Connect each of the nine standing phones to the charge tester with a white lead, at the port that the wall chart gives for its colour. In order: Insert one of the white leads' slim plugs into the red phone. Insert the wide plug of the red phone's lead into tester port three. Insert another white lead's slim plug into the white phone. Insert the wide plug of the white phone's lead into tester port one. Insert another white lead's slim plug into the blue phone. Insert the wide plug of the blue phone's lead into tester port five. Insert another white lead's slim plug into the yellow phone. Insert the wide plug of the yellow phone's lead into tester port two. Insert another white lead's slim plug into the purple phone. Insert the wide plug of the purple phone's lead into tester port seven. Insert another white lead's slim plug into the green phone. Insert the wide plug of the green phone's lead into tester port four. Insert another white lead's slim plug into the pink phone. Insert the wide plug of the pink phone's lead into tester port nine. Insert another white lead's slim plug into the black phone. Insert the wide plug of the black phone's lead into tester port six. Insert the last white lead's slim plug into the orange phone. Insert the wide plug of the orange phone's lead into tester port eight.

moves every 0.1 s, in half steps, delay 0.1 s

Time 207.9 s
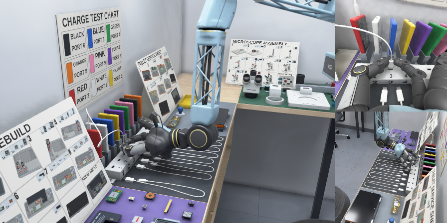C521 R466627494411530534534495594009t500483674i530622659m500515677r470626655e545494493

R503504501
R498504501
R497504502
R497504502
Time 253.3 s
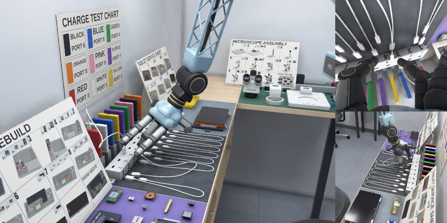C521 R482629499445583495463470412048t500454676i530625657m500526678r470621661e558463488

R501498502t500512500m500496500
R501498502498500501500t500512500
R503500501498498501500t500512500
Rt500505500
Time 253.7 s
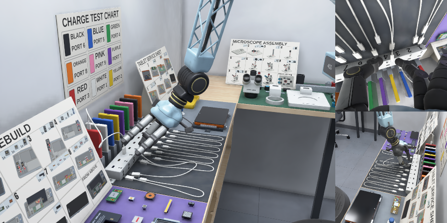C521 R483629500444582493464469412029t500467676i530625657m500520678r470621661e558463490

R501500502t500506498i500498501m500489496r500502498
Rt500501500i500500499m500499500r500504496
Rt500504500i500501499m500502500
R501500502499500503500
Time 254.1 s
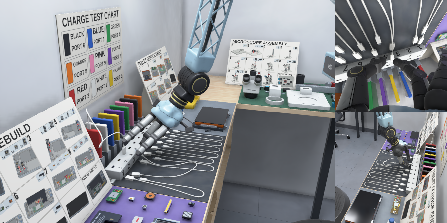C521 R483629500444582492465468412016t500475675i530623658m500514676r470620661e558463491

R502502503494498506500t500501500m500501500
R504506502489494509500t500506498i500495504m500488496r500502498
R504508507487494510500t500501500i500499501m500500501r500505496
R505506504486494512500t500503499m500498499r500504496
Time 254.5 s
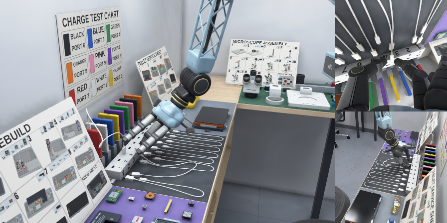C521 R483629500441580488468463413016t500477675i530624657m500516677r470620661e557464495

R505504504486492512500t500500501i500502498m500507502
R504506507486492512500r500505496
R503508505485492511500
R505508504485492511500r500505496
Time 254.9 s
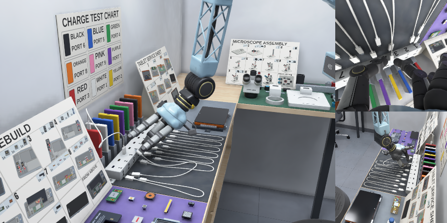C521 R484630501435573478476453415015t500479675i530624657m500517677r470620661e555468505

R505504504486494512500r500504496
R506506506486494512500r500502498
R505508504486492512500
R503506505485492511500
